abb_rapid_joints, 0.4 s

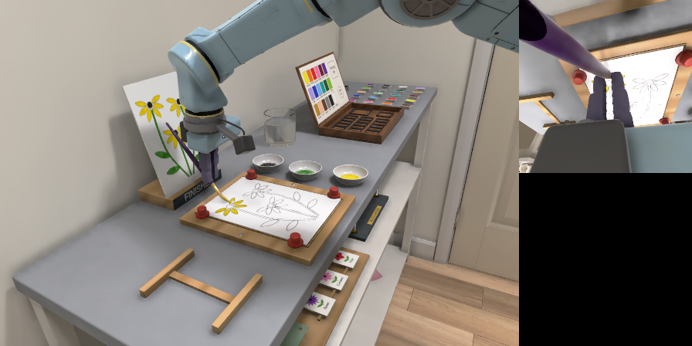R joints -37 63 -40 65 19 71 -23, 697 207 69, 7 -1 -100, 1 -100 1, 7. Torso joints 503. Camera 304 664 355, 48 -76 -44, -86 -51 -5
MoveAbsJ [-36.6,63.1,-40.0,64.8,19.1,71.3,-23.5], vmax, fine, tool0;
g_MoveTo 7.1;
Set_torso [503.2];

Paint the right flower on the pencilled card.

MoveAbsJ [-35.1,62.3,-39.5,66.3,19.0,70.2,-24.9], vmax, fine, tool0;
g_MoveTo 0.1;
